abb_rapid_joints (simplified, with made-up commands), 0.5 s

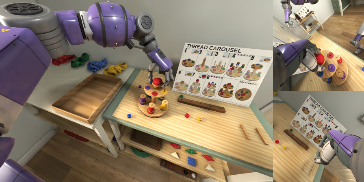R joints 103 72 -44 105 -102 83 -161, 534 -345 231, 0 0 -100, 99 17 0, 12, tips 17 28 106, 18 66 108, 6 43 74, -10 40 66. L joints 140 31 -105 80 137 -68 -64, 536 48 180, 0 1 -100, 22 97 1, 47, tips 16 -16 125, 24 -78 126, 6 -78 126, -10 -41 64. Torso joints 331. Base. Head 20 43. Camera 191 28 436, 69 24 -68, 33 -94 0
T_ROB_R: MoveAbsJ [102.6,71.8,-43.9,104.9,-101.8,82.6,-161.4], v10, fine, tool0;
T_ROB_R: g_MoveTo 12.3;
T_ROB_R: Set_thumb [17.0,27.5,106.3];
T_ROB_R: Set_index [17.7,66.3,107.8];
T_ROB_R: Set_middle [5.9,43.3,74.1];
T_ROB_R: Set_ring [-9.7,39.9,65.8];
T_ROB_L: MoveAbsJ [139.6,31.5,-105.3,80.0,137.2,-68.0,-64.1], v10, fine, tool0;
T_ROB_L: g_MoveTo 47.1;
T_ROB_L: Set_thumb [15.6,-15.6,124.5];
T_ROB_L: Set_index [23.8,-77.7,125.6];
T_ROB_L: Set_middle [6.2,-77.7,125.6];
T_ROB_L: Set_ring [-9.9,-40.6,63.9];
Set_torso [330.6];
Set_base [0.0,0.0,0.0];
Set_head [19.6,43.2];

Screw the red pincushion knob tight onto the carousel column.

T_ROB_R: MoveAbsJ [102.4,71.8,-43.9,104.9,-101.9,82.4,-161.4], v10, fine, tool0;
T_ROB_R: g_MoveTo 12.4;
T_ROB_R: Set_thumb [16.9,27.3,106.3];
T_ROB_R: Set_index [16.9,66.4,107.7];
T_ROB_R: Set_middle [5.9,43.4,74.3];
T_ROB_R: Set_ring [-9.8,39.9,65.9];
T_ROB_L: MoveAbsJ [164.3,31.8,-134.2,106.8,114.4,-28.0,9.3], v300, fine, tool0;
T_ROB_L: Set_thumb [15.4,-15.7,124.5];
T_ROB_L: Set_index [23.8,-77.8,125.6];
T_ROB_L: Set_middle [6.2,-77.1,125.6];
T_ROB_L: Set_ring [-9.9,-40.5,65.4];
Set_torso [331.6];
Set_base [0.0,-0.2,0.0];
